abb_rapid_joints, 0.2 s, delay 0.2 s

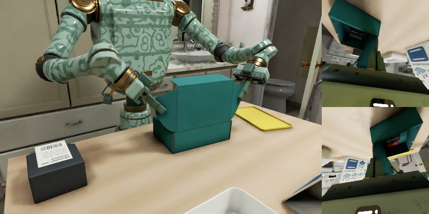R joints 37 34 -31 92 99 -81 -21, 532 -152 158, 26 67 -69, -93 36 0, 2. L joints 47 29 -33 75 109 -91 -34, 561 157 159, 14 -70 -70, 98 19 0, 2. Torso joints 387. Base. Camera 1047 -460 372, -81 49 -33, 51 86 0
T_ROB_R: MoveAbsJ [37.3,34.1,-31.3,91.6,98.6,-81.0,-21.0], vmax, fine, tool0;
T_ROB_R: g_MoveTo 2.1;
T_ROB_L: MoveAbsJ [46.5,29.4,-33.1,74.8,109.1,-90.6,-33.9], vmax, fine, tool0;
T_ROB_L: g_MoveTo 2.1;
Set_torso [387.1];
Set_base [0.0,0.0,0.0];

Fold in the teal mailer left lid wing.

T_ROB_R: MoveAbsJ [25.4,32.5,-29.9,111.0,63.9,-73.8,15.6], vmax, fine, tool0;
T_ROB_R: g_MoveTo 0.1;
T_ROB_L: MoveAbsJ [32.8,33.4,-30.9,99.8,80.0,-73.7,-2.1], vmax, fine, tool0;
T_ROB_L: g_MoveTo 0.2;
